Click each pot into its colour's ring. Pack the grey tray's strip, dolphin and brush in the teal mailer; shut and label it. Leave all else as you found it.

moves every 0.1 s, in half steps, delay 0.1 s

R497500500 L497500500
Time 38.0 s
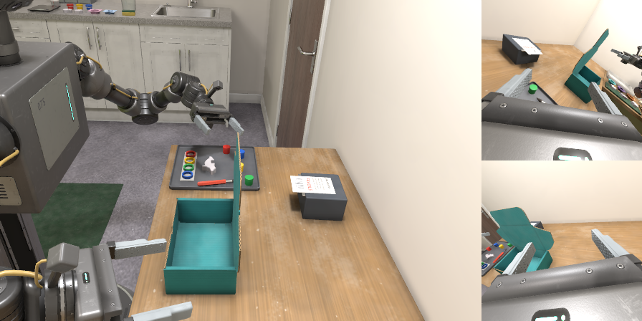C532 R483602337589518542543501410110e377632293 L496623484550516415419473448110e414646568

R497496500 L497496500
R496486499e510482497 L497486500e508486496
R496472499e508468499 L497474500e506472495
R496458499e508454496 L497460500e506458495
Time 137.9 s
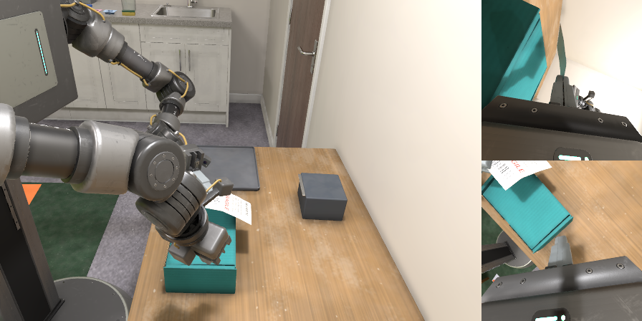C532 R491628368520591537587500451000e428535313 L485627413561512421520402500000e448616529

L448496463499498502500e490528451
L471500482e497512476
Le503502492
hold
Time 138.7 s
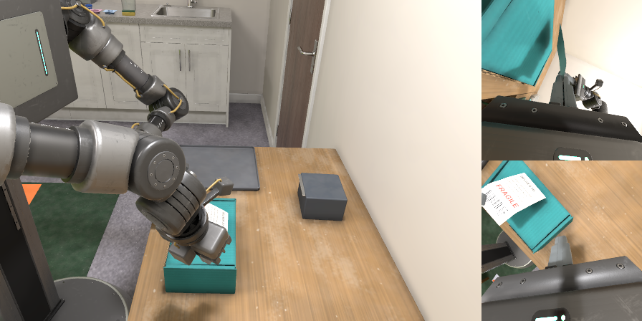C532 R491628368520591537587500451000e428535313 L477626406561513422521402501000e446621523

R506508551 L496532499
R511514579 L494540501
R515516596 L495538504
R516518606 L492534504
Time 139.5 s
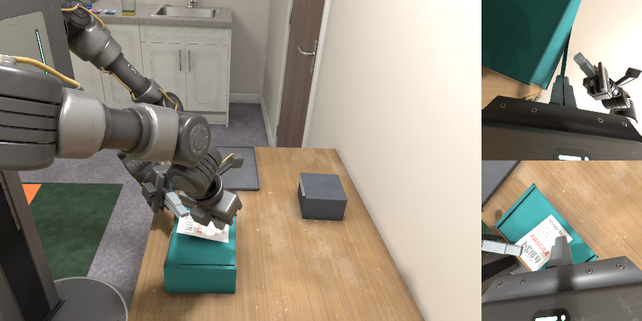C532 R497634401520591537587500451000e443542336 L475637406561513422521402501000e442625523

R502534526
R498536506e509526519
R496534499
R497520498
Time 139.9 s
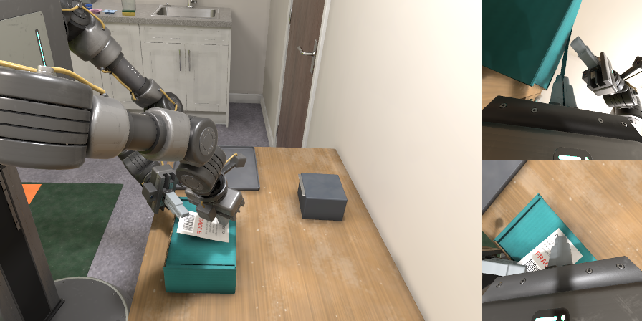C532 R498641406520591537587500451000e445546340 L475637406561513422521402501000e442625523

R497510500 L494500501
hold
hold
L494496501500502500513
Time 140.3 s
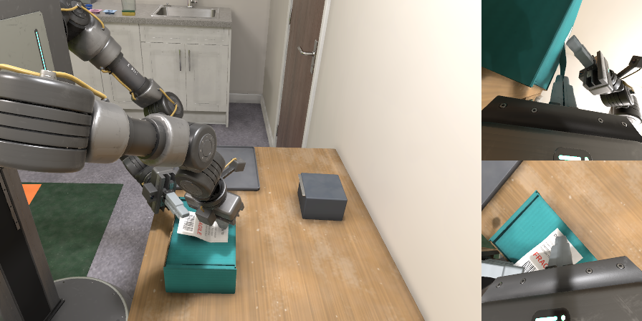C532 R498641406520591537587500451000e445546340 L476637406561513422521402500000e442625523

L494492501
hold
L493498503
L487498515
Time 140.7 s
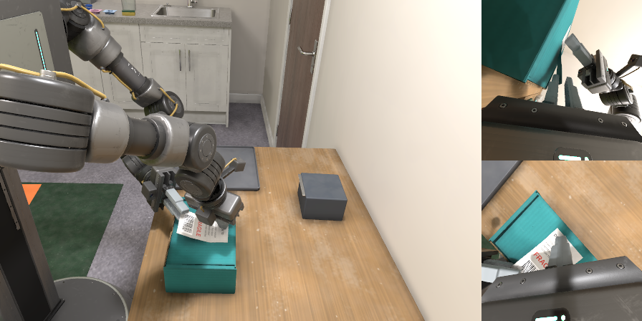C532 R498641406521591537587500451000e445546340 L475636406561513422521402500013e442624523

R497510500 L475496532
L474486548
L477474560500500500540
L486458571500500500540e503466566
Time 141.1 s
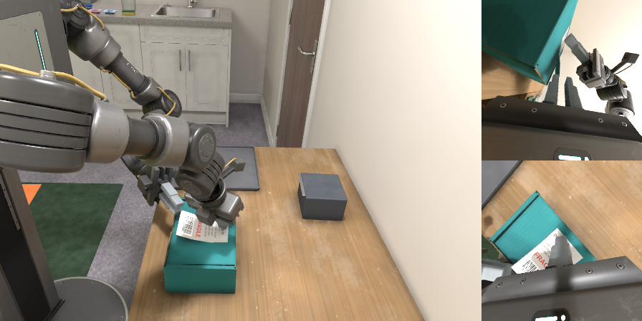C532 R498641406521591537587500451000e445546340 L471633414561513422521402500013e439623532

R496508499 L494448579500500500540e509452575
R487500501 L497442581498500499540e508444579
R476490500 L496446578e503442576
R458490500 L495456563e503446561
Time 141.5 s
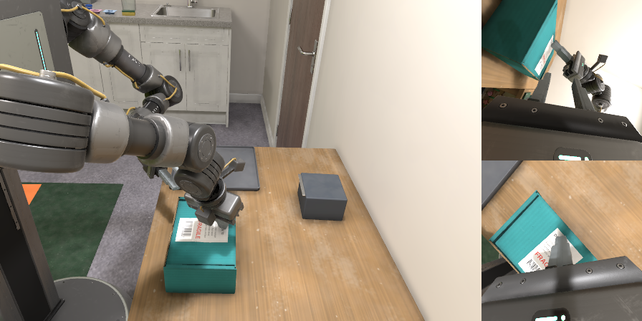C532 R496641406520591537587500451000e445545339 L469622430561513422521402500056e438614549

R448496498 L494468543
R460510498 L495484521
R480520498
R492518501
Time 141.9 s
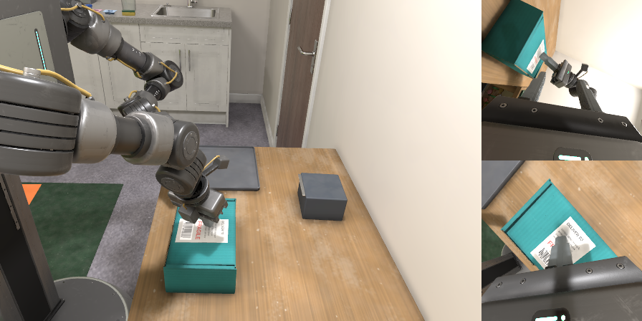C532 R489641406521591537587500451000e443546336 L469616438561513422521402500060e438609555

R496510502
hold
R494508501
R487500501
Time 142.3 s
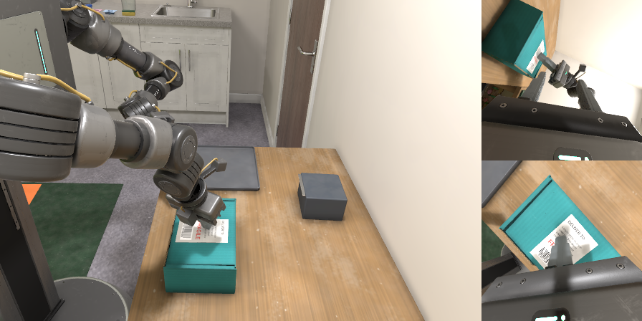C532 R488641406521591537587500451000e443546335 L469616438561513422521402500060e438609555

R477490501 L497500500
R463490501
R453496501
R464512499
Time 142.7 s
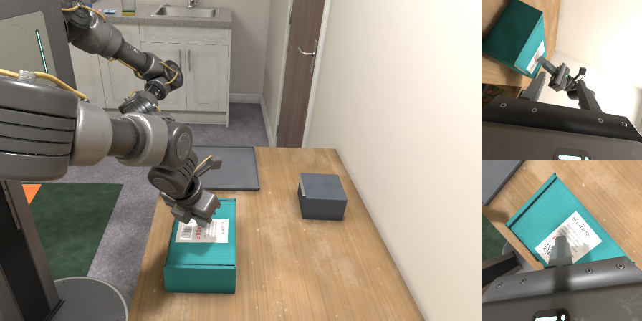C532 R483640406520591537587500451000e442544333 L469616438561513422521402500060e438609555

R481520499
R493518500
hold
hold
